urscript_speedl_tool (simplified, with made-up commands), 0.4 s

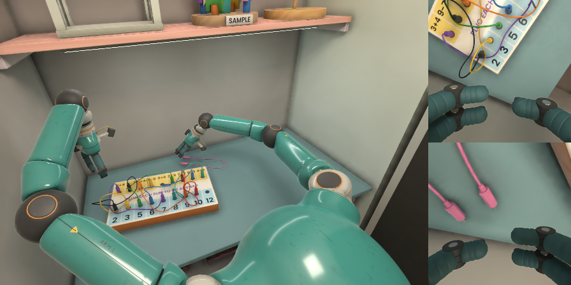R -187 642 922, -58 81 11, -43 -18 -89, 22, tips 0 -20 130, 12 19 131, -12 19 131. L -379 448 548, 0 100 -1, 70 0 -72, 22, tips 0 20 129, 12 -18 130, -12 -19 130. Base. Camera 716, -2 54 84, 100 4 0

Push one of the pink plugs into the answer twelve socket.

right: speedl(in_tool([0.017, -0.008, 0.026, 0.01, 0.02, -0.02]), a=5)
right: rq_move(210)
right: set_thumb([0.000, 0.000, 0.000])
right: set_index([0.000, 0.000, 0.000])
right: set_middle([0.000, 0.000, 0.000])
left: speedl(in_tool([0.000, 0.000, 0.000, 0.00, 0.00, 0.00]), a=5)
left: rq_move(210)
left: set_thumb([0.000, 0.000, 0.000])
left: set_index([0.000, 0.000, 0.000])
left: set_middle([0.000, 0.000, 0.000])
set_base([0.000, 0.000, 0.000])
